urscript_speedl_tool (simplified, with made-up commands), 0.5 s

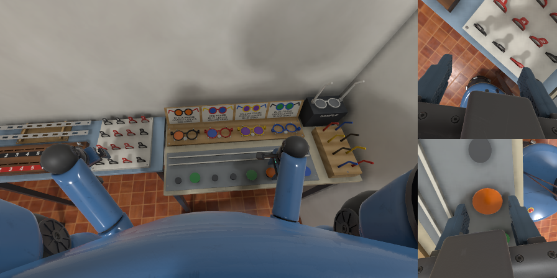R 271 759 257, 0 100 0, 7 0 -100, 57. L -420 645 248, -22 93 31, 81 0 58, 94. Base. Camera 801, 0 88 47, 100 0 0

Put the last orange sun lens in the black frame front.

right: speedl(in_tool([-0.002, 0.001, 0.038, 0.00, 0.00, 0.00]), a=5)
right: rq_move(101)
left: speedl(in_tool([0.000, 0.000, 0.000, 0.00, 0.00, 0.00]), a=5)
left: rq_move(0)
set_base([0.000, 0.000, 0.000])
